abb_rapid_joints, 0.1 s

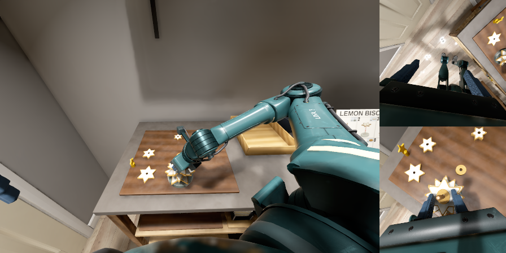R joints 97 60 -114 139 -132 65 76, 390 -182 96, 48 12 -87, 24 -97 0, 41. L joints -29 132 48 119 127 -82 54, 356 217 290, 0 0 -100, 0 -100 0, 110. Torso joints 428. Base. Head -32 36. Camera 103 -47 511, 68 -43 -59, -54 -84 0
T_ROB_R: MoveAbsJ [97.1,60.4,-114.5,139.5,-131.8,65.3,76.2], vmax, fine, tool0;
T_ROB_R: g_MoveTo 41.0;
T_ROB_L: MoveAbsJ [-28.7,132.2,48.4,119.2,127.0,-81.9,53.9], vmax, fine, tool0;
T_ROB_L: g_MoveTo 110.0;
Set_torso [427.6];
Set_base [0.0,0.0,0.0];
Set_head [-32.4,36.4];

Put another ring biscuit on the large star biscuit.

T_ROB_R: MoveAbsJ [97.2,60.4,-114.4,139.4,-131.6,65.2,76.0], vmax, fine, tool0;
T_ROB_R: g_MoveTo 46.6;
Set_head [-32.3,36.4];
